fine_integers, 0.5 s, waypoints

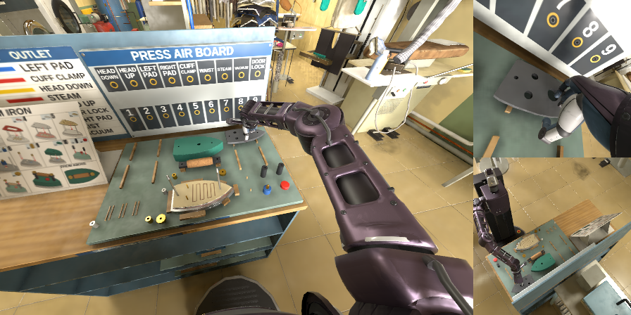R 689 -113 47, -7 2 -100, 97 -21 -7, 29, tips 13 11 91, 13 68 92, 5 37 62, -9 33 55, -18 33 50. Base. Head -6 47. Camera 131 -10 518, 68 -7 -73, -10 -99 0
68899,-11305,4665,-24003,-19338,620,2865,1330,1092,9062,1304,6782,9166,516,3653,6200,-873,3347,5540,-1810,3262,5012,0,0,0,-1051,8213

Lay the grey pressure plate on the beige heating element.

68916,-11124,2191,-23997,-19338,622,2863,1304,1134,9110,1306,6796,9170,467,3651,6218,-881,3350,5543,-1788,3259,5046,5,14,1,-1046,8212
